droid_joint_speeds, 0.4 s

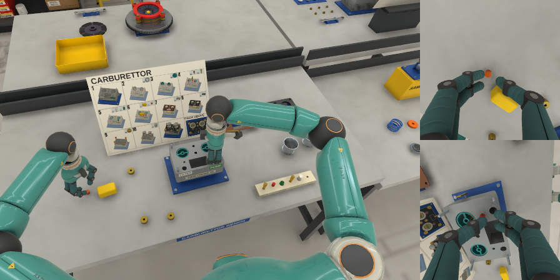R joints 113 48 -73 91 -83 92 79, 525 -70 129, 2 1 -100, -98 19 -2, 12, tips 0 -14 144, 12 15 146, -12 15 146. L joints 93 74 -70 82 -87 86 -19, 565 361 45, -1 1 -100, 68 -73 -1, 19, tips 0 19 145, 12 -17 146, -12 -18 146. Torso joints 413. Base. Camera 24 136 932, 56 -22 -80, -29 -96 6

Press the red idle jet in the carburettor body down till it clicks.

[0.08, 0.01, 0.04, -0.05, 0.10, 0.12, -0.05, 0.85, 0.000, -0.005, 0.002, 0.000, 0.000, 0.000, 0.000, 0.000, 0.000, 0.00, 0.01, 0.00, 0.02, 0.00, 0.00, 0.01, 0.85, 0.000, 0.000, 0.000, 0.000, 0.000, 0.000, 0.000, 0.000, 0.000, 0.000, 0.000, 0.000, 0.000]
